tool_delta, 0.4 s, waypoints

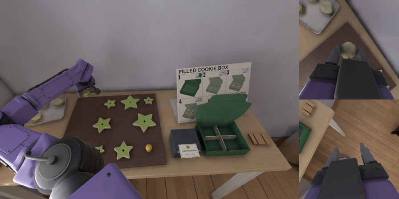R 509 482 4, 34 88 33, 69 0 -72, 66. L -356 528 590, -34 88 33, 70 0 71, 52. Base. Head 46 45. Camera 669, 0 71 71, 100 0 0

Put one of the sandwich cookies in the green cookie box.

R500500500 L394627438490500518498 B500500500 E499500
